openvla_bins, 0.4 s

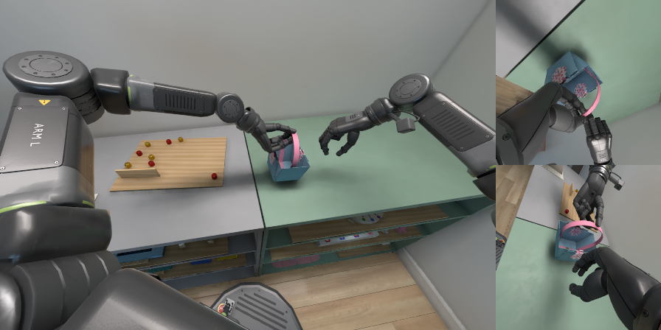R 278 -45 539, 2 68 73, -94 -24 25, 22, tips 15 28 125, 24 65 125, 6 65 125, -10 40 66, -21 39 60. L 136 -95 524, 99 -9 13, 3 -74 -67, 0, tips 15 -35 125, 23 -47 124, 5 -49 123, -10 -43 56, -22 -42 51. Base. Head 22 44. Camera 508, -2 -69 -73

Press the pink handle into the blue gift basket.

128 128 128 128 128 128 58 128 128 128 128 128 128 128 128 128 128 128 128 128 128 128 85 124 148 130 136 123 0 128 129 129 128 128 128 128 128 128 128 128 128 128 128 128 128 128 128 128 128
